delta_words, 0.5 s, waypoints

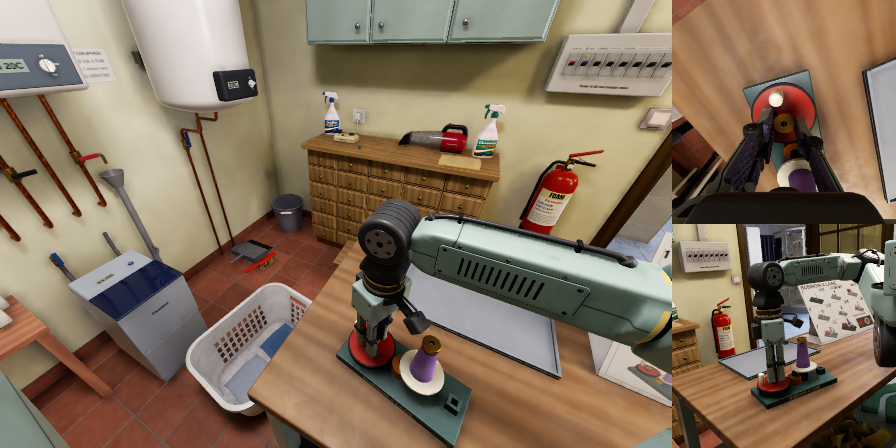R 73 445 274, 0 100 0, 81 0 58, 26. Base. Camera 1354, 0 57 82, 100 0 0

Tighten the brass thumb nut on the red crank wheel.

R up 1 away 1 ccw 19 open 15 B500500500
